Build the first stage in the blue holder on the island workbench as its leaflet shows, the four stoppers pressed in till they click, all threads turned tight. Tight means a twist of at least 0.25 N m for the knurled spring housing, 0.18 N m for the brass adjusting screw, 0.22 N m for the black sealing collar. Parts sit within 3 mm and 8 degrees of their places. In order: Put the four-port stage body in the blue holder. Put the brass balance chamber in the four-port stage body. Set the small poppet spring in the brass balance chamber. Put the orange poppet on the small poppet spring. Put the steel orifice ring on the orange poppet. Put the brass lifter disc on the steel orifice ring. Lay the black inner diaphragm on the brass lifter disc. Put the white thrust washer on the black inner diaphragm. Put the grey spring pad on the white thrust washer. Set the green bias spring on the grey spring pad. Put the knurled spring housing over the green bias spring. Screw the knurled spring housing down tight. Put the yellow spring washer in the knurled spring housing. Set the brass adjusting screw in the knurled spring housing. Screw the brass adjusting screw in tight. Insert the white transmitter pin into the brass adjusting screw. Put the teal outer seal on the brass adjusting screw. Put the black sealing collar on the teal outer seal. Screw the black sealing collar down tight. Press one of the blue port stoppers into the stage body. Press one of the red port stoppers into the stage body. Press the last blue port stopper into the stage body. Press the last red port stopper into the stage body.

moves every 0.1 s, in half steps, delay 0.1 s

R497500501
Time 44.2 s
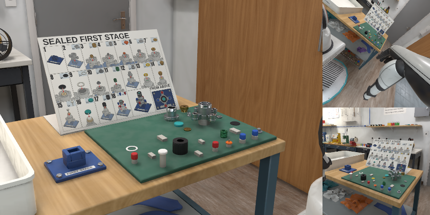C519 R633544378500600500439500579136t521485675i530648677m506649678r482650673l460647646e559453336

B503504500
B510515500
B517527501
B521534501
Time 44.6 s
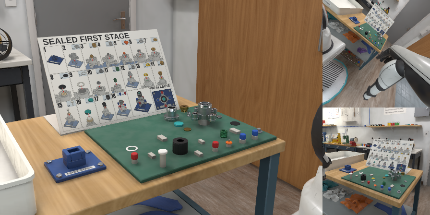C519 R629544378499600500439499579136t521484675i530648677m506649678r482650673l460647646e556453336

B519530500
B512518500
R506500502
hold
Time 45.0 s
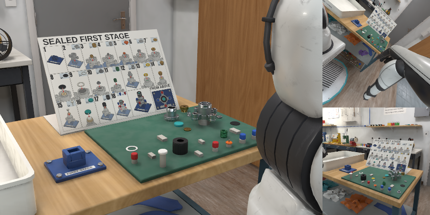C519 R615544377500600500439500579136t521484675i530648677m506649678r482650673l460647646e542453335

hold
hold
hold
R497504501
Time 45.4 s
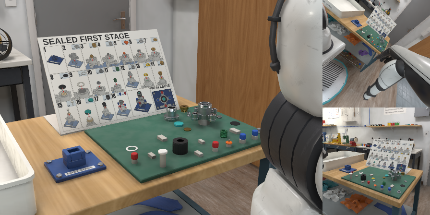C519 R616544377500600500439500579136t521484675i530648677m506649678r482650673l460647646e542453335

R499516502e500516500
R499532502e500534500
R497544501e500544500
R498552499e502542501
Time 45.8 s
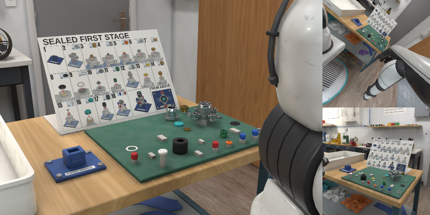C519 R616549377500600500439500579136t521484675i530648677m506649678r482650673l460647646e542457335

R500546500e502540501
R499538502e500540500
R497538501e498542499
R497538501e498542499
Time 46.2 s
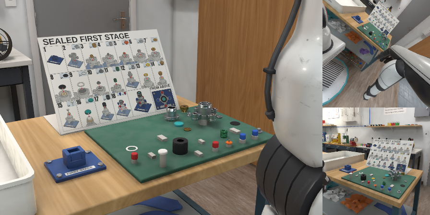C519 R616559377499600500439499579136t521484675i530648677m506649678r482650673l460647646e543466335

R500530500e496540499
Re496526499
hold
hold
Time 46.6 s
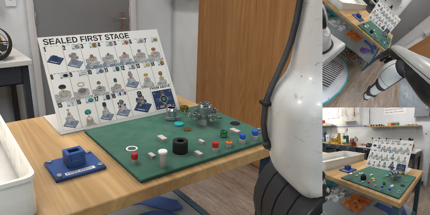C519 R616564377500600500439500579136t521484675i530648677m506649678r482650673l460647646e542474335

R497502501
hold
hold
Ri499500500m500493500r500499500
Ri496500500m500459494r500474501l501492504
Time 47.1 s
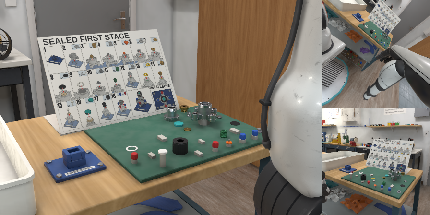C519 R616564377500600500439500579136t521484675i530648677m506649678r482650673l460647646e542474335

Ri494500500m501425465r501432485l504456509
Ri493500499m503429440r503413443l509416484
Rm504460439r503442428l509421443
Rm502488464r502479442l506461435
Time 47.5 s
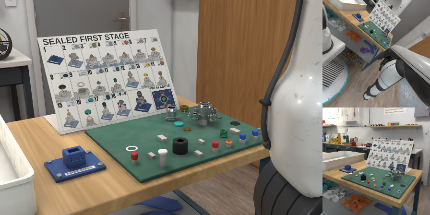C519 R616564377500600500439500579105t521484675i524647677m507574642r483577653l463595653e542474335

Rl502493461
Rm500499496l500502486
R498500503t500502500i500499500r500500498l501501494
R489500517500502500500t500507501i500494500l500501496
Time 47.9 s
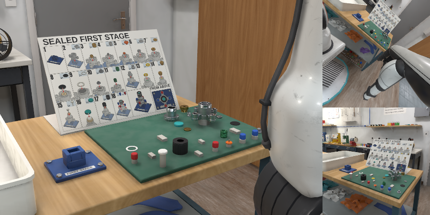C519 R616564377500600500439500579097t521484675i522643678m509562606r485556595l470555589e542474335

R474502535500506500500t500512501i500491500
R458504559500510500500t500515501i500492499
R445504579501514498500t500513500i500491499
R438504588501518498500t500513500i500489500
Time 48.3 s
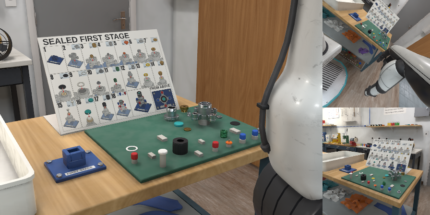C519 R610565386499600499443500583076t522499677i522632678m509562605r485557594l470556585e536474333

R437504590503518499500t500512500i500488500
R436504592506518499500t500512500i500488500
R436504592506518499500t500511500i500489495
R436504592506516499500t500510496i500488488
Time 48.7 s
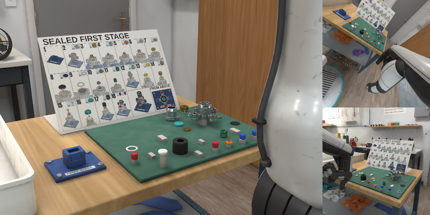C519 R597566406500600498455502589053t522515677i522616678m509562605r485557594l470556585e531475327

R436504592506516499500t500509491i502488480
R437504590506518499500t501510483i501494489
R436504592507518500500i501497491
R436504592507518500500
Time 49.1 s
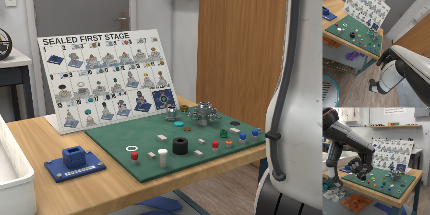C519 R585568423500600497465502594034t522527667i523602660m509562605r486557594l470556585e531475324

R436504592506518499500t500504493i499500501
R436504592506518499500t501508494i500497504m500500497r500501497l501500498
R435504593507516500500t500501498i500500499m500501500r500501500l501500500
R435504593507516500500t499500504i501495496m500500499r500500499l501500499
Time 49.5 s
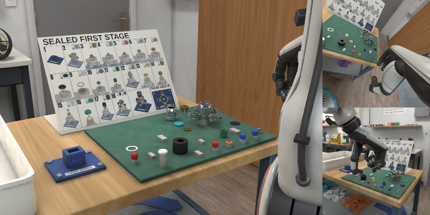C519 R571569443500600497478503597027t523534655i523601660m509562605r486557593l470556584e537474326

R436504592504518501500t500504503i502492494m500500496r500501496l500500497
R437504590504518501500t500498499i500501499m500499501r500500501l500500501
R437504590507516500500t501498497r500500502
R435504593507516500500
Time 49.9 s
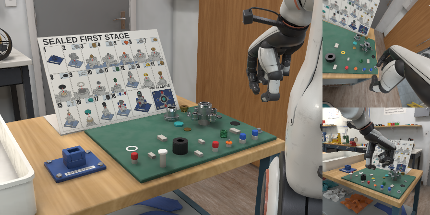C519 R558570463500600497491503600021t523536657i524595655m509562602r486557591l470556582e542474336

R436502592504516501500
R436504592504518501500
R436504592504518501500
R437506590504516501500
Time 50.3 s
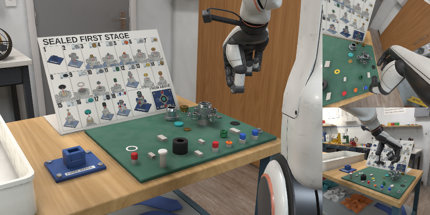C519 R544572483500600498503502600027t523533655i523600656m509561605r486557594l470556585e542475351

R441510588503516499500
R455516566503512499500
R471520543504508501500
R487512520
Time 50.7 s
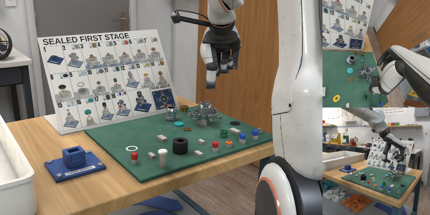C519 R531575501500600498515502599027t523533655i523600656m509561605r486557594l470556585e539481370

hold
hold
hold
hold
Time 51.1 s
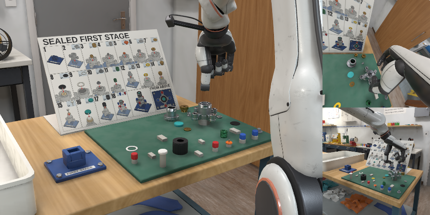C519 R530576503500600500516500599027t523533655i523600656m509561605r486557594l470556585e538481371

hold
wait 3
R502498497
R502496497
hold
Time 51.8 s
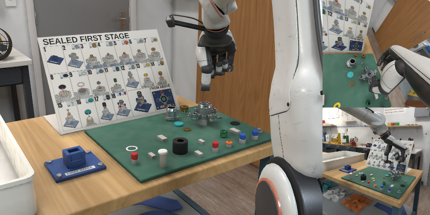C519 R531576503500600500516500599027t523533655i523600656m509561605r486557594l470556585e539481370

hold
hold
R507508500
R513520502
R513534502
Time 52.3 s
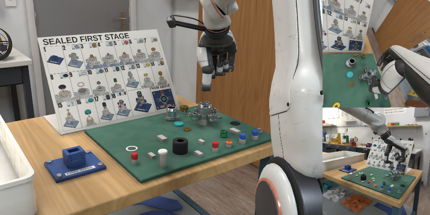C519 R532578503500600500516500599027t523533655i523600656m509561605r486557594l470556585e539482371

R512540501
R506538499
R501528498
R501514498
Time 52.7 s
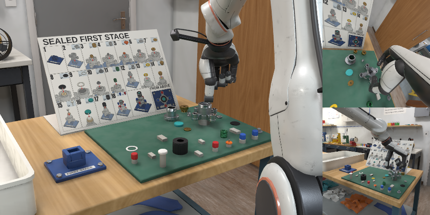C519 R533586504500600500516500599027t523533655i523600656m509561605r486557594l470556585e539483373

hold
hold
R499496497
hold
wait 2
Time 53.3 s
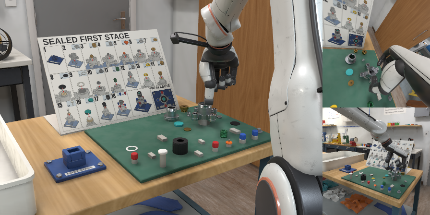C519 R533587504500600500516500599027t523533655i523600656m509561605r486557594l470556585e539483374

R494508498
R490518501
R491526499
R496526499
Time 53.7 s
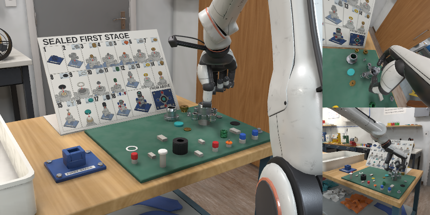C519 R532590504500600500516500599027t523533655i523600656m509561605r486557594l470556585e539484375

R498520499
R501512498
R501506498
hold
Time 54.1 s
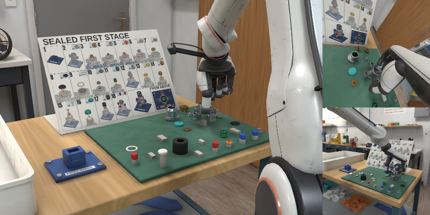C519 R532594504500600500516500599027t523533655i523600656m509561605r486557594l470556585e538485377

R499498497
hold
Rt501506500i500498501
Rt501508500i501496501
Ri501495500
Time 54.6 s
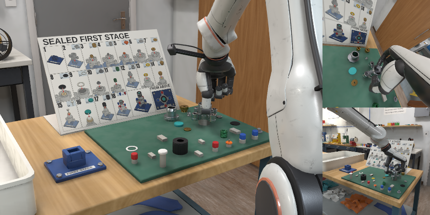C519 R532594504500600500516500599023t524536655i523599657m509561605r486557594l470556585e538485377

Rt500499500i501494500
Ri500495500
Rt500501499i500497499l501500499
Rt501508497i501494497m500500496r500500496l501500496
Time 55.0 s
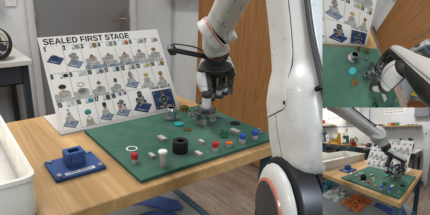C519 R532594504500600500516500599021t524536655i524594657m509561605r486557594l470556585e538485377

Rt501513495i502490494m500499495
Rt501513496i502489495r500500496l501501496
Rt501514496i502487495m500500495r500500496l501501496
Rm500500495r500500496
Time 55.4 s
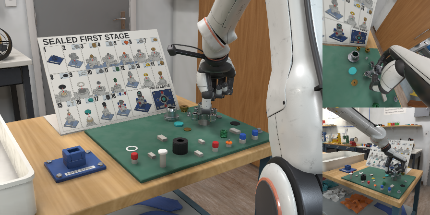C519 R532595504500600500516500599017t524539654i524594656m509561600r486557589l470556580e538485377

Rr500501496l500501497
Rm500500496r500501496l500501497
R501494498m500500496r500501496l500501497
R501484498m500500496r500501496l500501497
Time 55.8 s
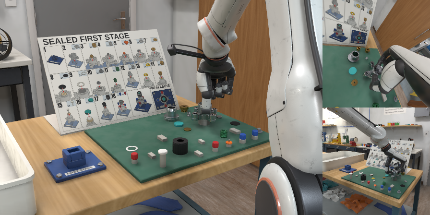C519 R532594504500600500516500599017t524539654i524594656m509561594r486558584l470558576e538485377

R501470498m500501497l500501497
R500458500r499502498
R499452497m500502498r499502498l500501499
R490448491
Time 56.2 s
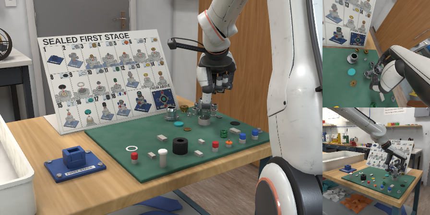C519 R532589504500600500516500599018t524539655i524594657m509562591r486559580l469559573e538484375

R477448480498500499500
R454456464496500499500
R432468447493500500500
R420480436493498500500
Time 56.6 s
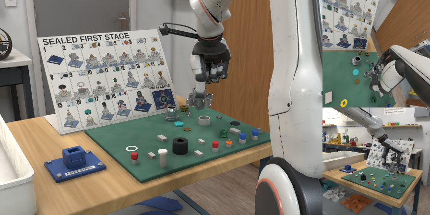C519 R525581499500600498516502599018t524539655i524594657m509563590r486560580l469560573e537481370

R418486435493498503500
R418492435492500502500
R418492435492500502500
R415492436492500502500
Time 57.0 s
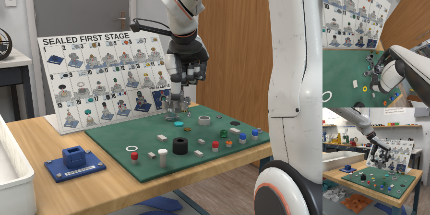C519 R507579485500600494516506599018t524539655i524594657m509563590r486560580l469560573e534478361

R418492435491500503500
R417492434491498503500
R418494435492498502500
R417494434492500502500
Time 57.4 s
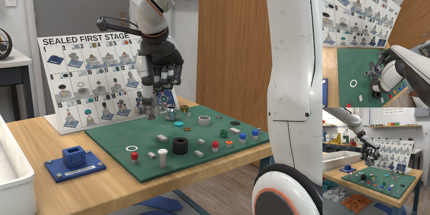C519 R489578471499599489516511598018t524539655i524594657m509563590r486560580l469560573e532477356

R417492434491500503500
R420492436491498503500
R419492438491498503500
R417494437492500502500
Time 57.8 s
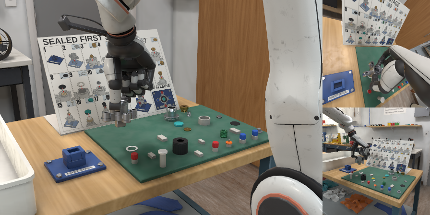C519 R471578457498599484516516597018t524539655i524594657m509563590r486560580l469560573e529477353

R418494435492500502500
R422496438491500503500
R427500444491498503500
R449514461
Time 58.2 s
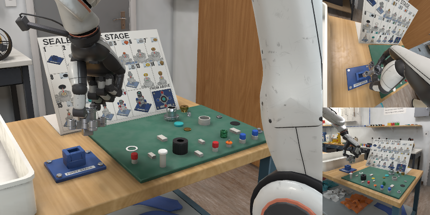C519 R451578442497598479515522596018t524539655i524594657m509563590r486560580l469560573e524478352

R477524480
R496516492
hold
hold
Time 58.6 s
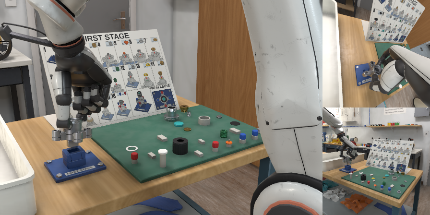C519 R448582439497597477515523596018t524539655i524594657m509563590r486560580l469560573e522478353

hold
hold
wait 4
R502494501
hold
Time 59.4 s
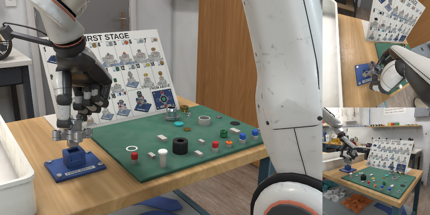C519 R448582439497597477515523596018t524539655i524594657m509563590r486560580l469560573e522478353

hold
R503494499
hold
hold
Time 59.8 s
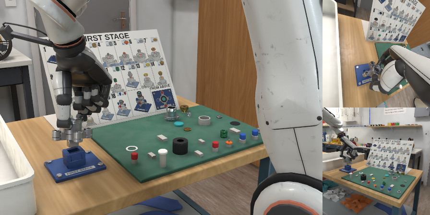C519 R448582439497597477515523596018t524539655i524594657m509563590r486560580l469560573e522478353

R501496503499500502500
R499500504499498502500
R499504504
R500506500
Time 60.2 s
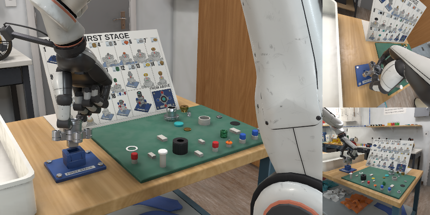C519 R447583440497597477514524596018t524539655i524594657m509563590r486560580l469560573e521478354

R501504498
R503500499
R503498499
hold
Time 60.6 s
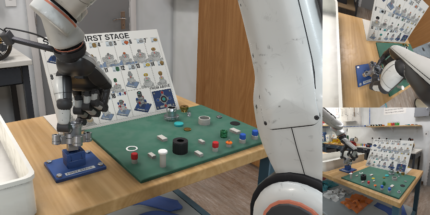C519 R447585440497597477514524596018t524539655i524594657m509563590r486560580l469560573e521479355

R502496504
R504496508
R505496511
R504496508
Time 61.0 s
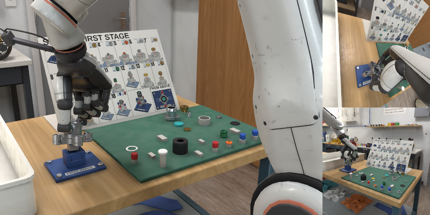C519 R447585441497597477514524596018t524539655i524594657m509563590r486560580l469560573e520479355

R504496505
hold
R503496499507500500500
R502496494516500498500
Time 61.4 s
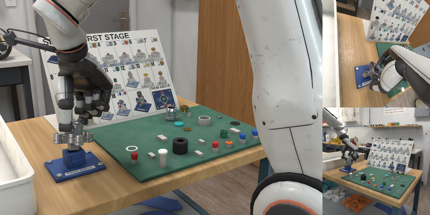C519 R448586442497597476514524596018t524539655i524594657m509563590r486560580l469560573e520479356

R501496488521500497500
R499494487521500497500
R500496486521500497500
R502496487521500497500
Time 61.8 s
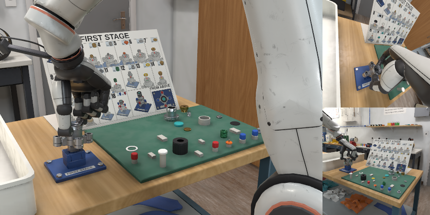C519 R447586440499600491514509599018t524539655i524594657m509563590r486560580l469560573e522477350

R501496491514500497500
hold
hold
hold
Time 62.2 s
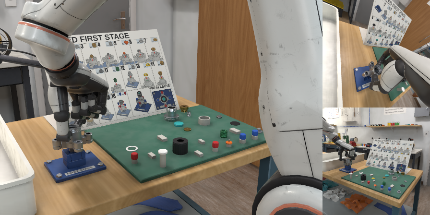C519 R447587439500600499514501599018t524539655i524594657m509563590r486560580l469560573e522477349

R502498497
R501502496
R501506496
R502508497
